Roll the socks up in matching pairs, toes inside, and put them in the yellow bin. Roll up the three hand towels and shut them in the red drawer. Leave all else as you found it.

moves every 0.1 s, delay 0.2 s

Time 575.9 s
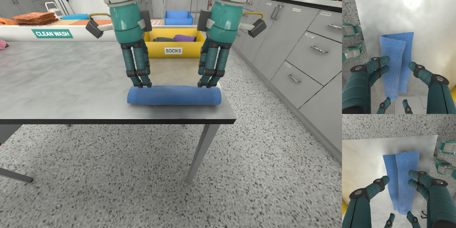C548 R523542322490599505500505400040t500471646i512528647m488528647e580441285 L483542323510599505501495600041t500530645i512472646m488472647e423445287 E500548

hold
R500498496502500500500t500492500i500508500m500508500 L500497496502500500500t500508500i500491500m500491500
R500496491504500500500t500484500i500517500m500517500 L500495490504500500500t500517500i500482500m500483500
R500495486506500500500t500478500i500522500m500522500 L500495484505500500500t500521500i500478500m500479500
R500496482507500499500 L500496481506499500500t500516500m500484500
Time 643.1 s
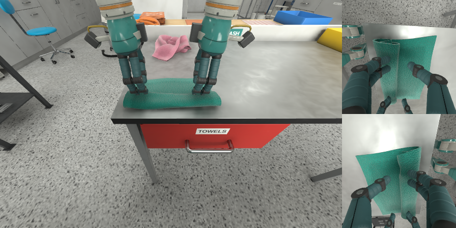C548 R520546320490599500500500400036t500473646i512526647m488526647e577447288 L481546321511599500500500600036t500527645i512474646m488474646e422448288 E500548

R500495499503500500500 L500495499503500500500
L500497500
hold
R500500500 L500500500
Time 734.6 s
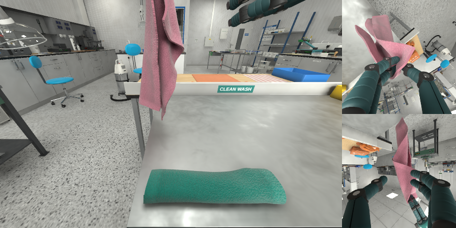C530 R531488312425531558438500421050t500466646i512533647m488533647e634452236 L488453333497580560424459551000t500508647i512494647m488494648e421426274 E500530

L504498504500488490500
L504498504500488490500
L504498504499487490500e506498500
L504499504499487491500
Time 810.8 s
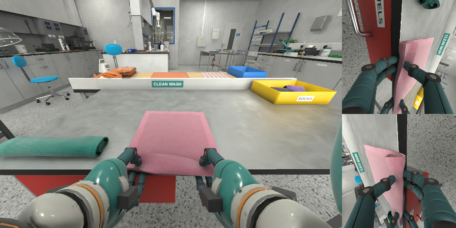C530 R520562291490564576500576435011t500485646i512513647m488513647e570479286 L481563293511564576500424565011t500516646i512489647m488487647e417491280 E500530

R500498501t500509497i500493498 Lt500493497i500508497m500506498
L500499500t500492497i500508497m500507498
Ri500495498 Lt500493497
Rm500495498
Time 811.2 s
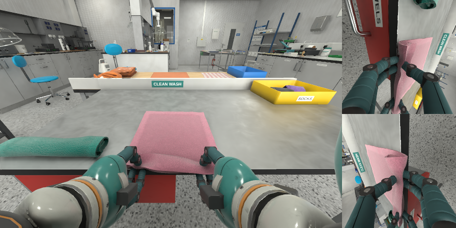C530 R520561292490564576500576435006t500488645i512511646m488511646e570478286 L481561293511564576500424565004t500512645i512492647m488490646e416490281 E500530

Lt500495498m500503499
Ri500495498 Lt500496498i500505498m500502499
Lt500497499i500504499
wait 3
Lt500497499m500501500
Lt500498499i500503499
R500499501498500500500 L500499501498500500500t500495498i500505498m500503499
R500496502495500500500 L500496502495500500500t500493497i500506497m500505498
R500492503490500500500 L500492503490500500500
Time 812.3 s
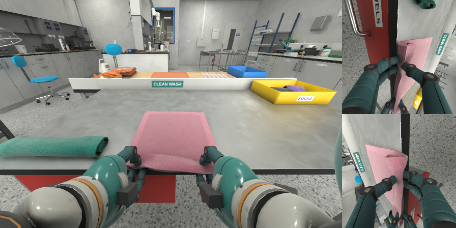C530 R520561292490565576500576435005t500488645i512511646m488510646e570478286 L481561293511565576500424565003t500512645i512493647m488491646e416489281 E500530

R501491505485500500500 L500491504485500500500
R500491506483500500500t500507497 L501490505483500500500
R500492506482500500500 L501492506482500500500
R500493507481500500500 L500493506481500500500
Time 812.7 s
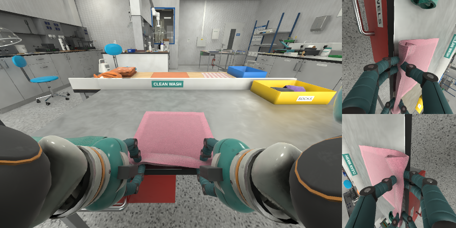C530 R520558293490576564500564423005t500488645i512511646m488510646e575469286 L481558295510576564500436577001t500511645i512493646m488492646e413482281 E500530

R500494507481500500500e507466494 L500494506481500500500
R500495507481499500500 L500494507482500500500
R501496507481499500500 L500495507482500500500
R501497506481500500500 L500497506481500500500
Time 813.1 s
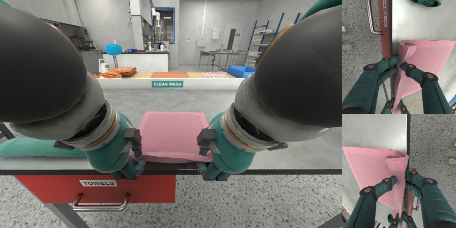C530 R520556295490591540500541409005t500489644i512512647m488511646e580455284 L481556297510591540500459591001t500511644i512493647m488492646e410470281 E500530

R501497507481501500500 L500497508481500500500e503485501
R500497507482501500500 L500497508482499499500i500507497e504491502
R500498507482501500500 L500498507482499499500
R500499506481501500500 L500498507482499500500
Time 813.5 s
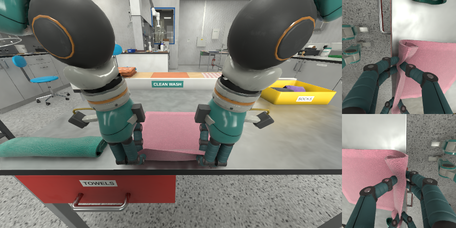C530 R520554298490598514499514401005t500490644i512512647m488511647e579445282 L481555300510598514500486599001t500510644i512493647m488492646e410462281 E500530

R500498507481501500500 L500498508482499500500
R501499507481501501500 L500499509482499500500
R500500507481501501500e497525505 L500500509482499499500
R500501507481501501500e491524505 L500500509482499499500
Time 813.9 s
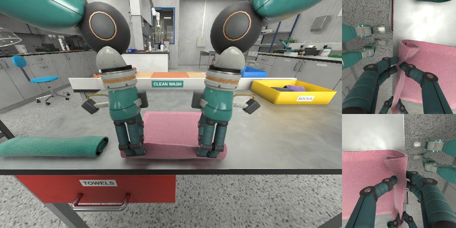C530 R520553301490599488497488401004t500490644i512512647m488511647e580450283 L481554303511599487498513599001t500510644i512492647m488491646e412463282 E500530

R500501508482501501500 L500501509482498499500
R500502509482502501500 L500503510482498499500
R500504510481502501500 L500504511482498500500
R501505511483502501500 L500504512483498500500
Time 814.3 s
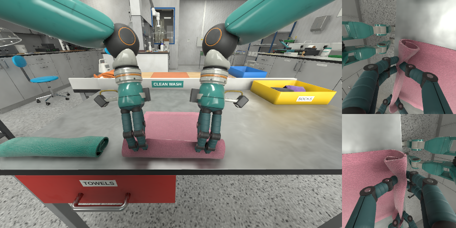C530 R520553304488591461496461408004t500490644i512512647m488512647e578461285 L481554306513591461496540592000t500509644i512492647m488491647e419471284 E500530

R501505511485502501500 L499505512485498499500
R500505510487502501500 L499506512487499499500
R500505509489501500500 L500506511490499500500
R501504506492501500500 L500505507493499500500
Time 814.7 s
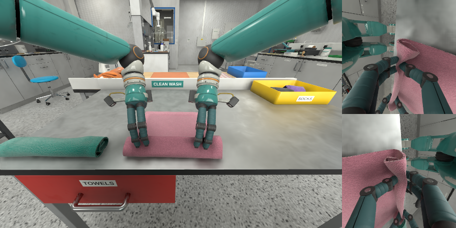C530 R520555308485580442495441419004t500491644i512512647m488512647e567476286 L481555310515580442494559580000t500509644i512492647m488491647e433482286 E500530

R501502502496501500500 L499502503496499500500
hold
hold
L500501500
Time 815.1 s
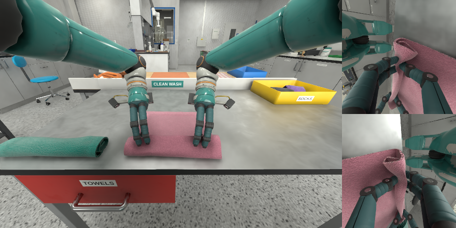C530 R520556311483572433494432427004t500491644i512512647m488512647e555486285 L481556312516572433494569572000t500509643i512492647m488491647e451490284 E500530

hold
R500500500
hold
R500501501502500500500t500504499m500495498 L499500501502500500500t500497499i500507497m500505498
R501503504507499499500t500497501i500501499m500501499 L499503504507501501500t500504501i500499499m500497499
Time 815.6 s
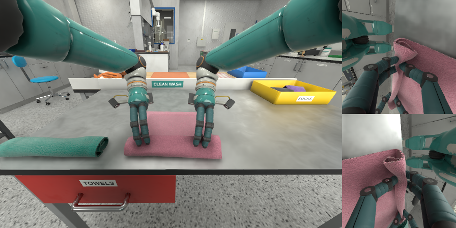C530 R520556311484573433494432427004t500491644i512512647m488512647e555486285 L481557312516572433494569573000t500509643i512492647m488491647e451490284 E500530

R501503506512499499500t500486502i500510500m500511500 L498503506512501501500t500514502i500487500m500487500
R501501507514499499500t500481502i500515500m500515500 L499501505514501501500t500520502i500481499m500482500e463477506
R500499506514499499500t500482501i500515500m500514500 L500499504514501501500t500518501i500481499m500484500e470477504
R500499505514499499500t500490500i500509500 L500499504514501501500t500510500i500488500m500490500e475481501
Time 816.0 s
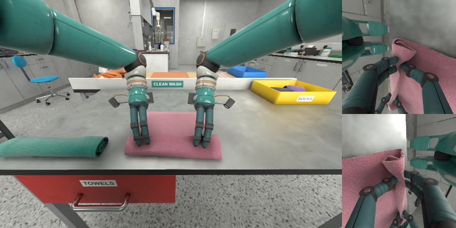C530 R520557312485579441494439421010t500487645i512515647m488514647e561482286 L481558314514579440494561579007t500513644i512490647m488488646e442486285 E500530

R500499506514498499500t500497500 L500499505514501500500t500503500i500495500e478483500
R500500506514498499500m500501500 L500500506514501500500
R500501505514499500500 L500501505514501501500
R500501505514499500500 L500500505514501501500
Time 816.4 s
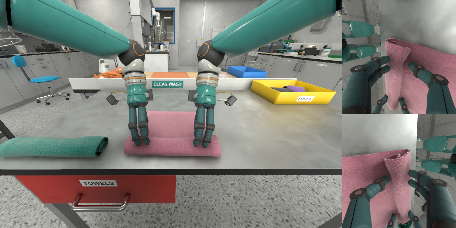C530 R521557315488590458495457410040t500471646i512528647m488528647e569472287 L481558317513590458495542590040t500529645i512472646m488472646e430477286 E500530

R500500506514499499500 L500501505514502500500
R500501505514499499500 L500502504514502500500
R499500505514498500500 L500500504513501500500
R499499504510498500500 L501498504509501500500
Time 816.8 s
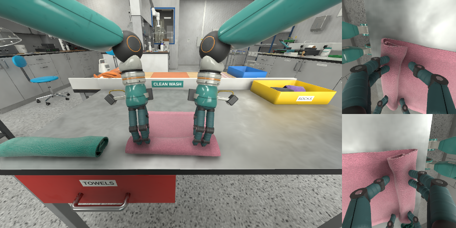C530 R521558318489597478496477403040t500471646i512528647m488528647e575465286 L481558319511597478497522597040t500529645i512472646m488472647e424472286 E500530

R500499503506499500500 L501499503506501500500
R500500503503499500500 L500500503503501500500e501495500
R500500503 L500500503501501500500
R500500502500499500500
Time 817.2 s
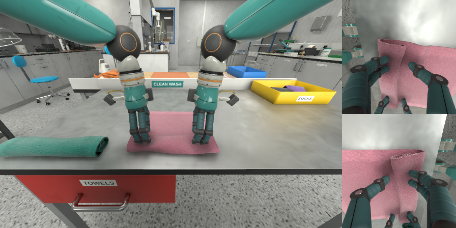C530 R520558319489599493499492400040t500471646i512528647m488528647e577461285 L481558321511599492499508600040t500529645i512472647m488472647e421468285 E500530

hold
hold
R500498498 L500499499
R500497497 L500498497501500500500i500501500
